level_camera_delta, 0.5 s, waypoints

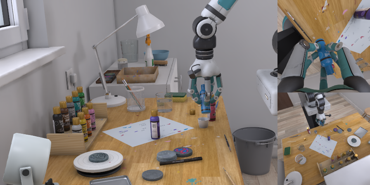R 207 383 1396, 0 100 9, -4 -9 100, 35, tips 0 -27 146, 21 -7 146, 15 19 146, -16 20 146, -22 -8 147. Camera 1268, -2 24 97, 100 6 0

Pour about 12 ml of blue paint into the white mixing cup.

R506525536454500499485t500503499i494502497m495494497r505495497l508502497
